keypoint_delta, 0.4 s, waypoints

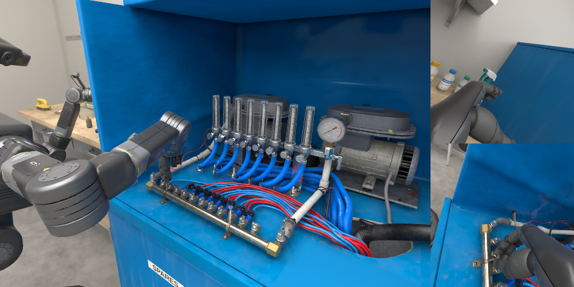R -156 379 716, 0 100 0, -33 0 94, 0, tips 18 40 125, 24 58 126, 6 47 122, -10 43 56, -22 42 51. L -424 175 1138, 84 15 -53, -55 27 -79, 96, tips 15 12 123, 21 -106 124, 4 -106 125, -13 -107 122, -28 -104 102. Camera 1315, 0 34 94, 100 0 0

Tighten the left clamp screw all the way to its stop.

R498494502501500496499500504t500497500i500501500m500502500r500500500l501499500 L500500501
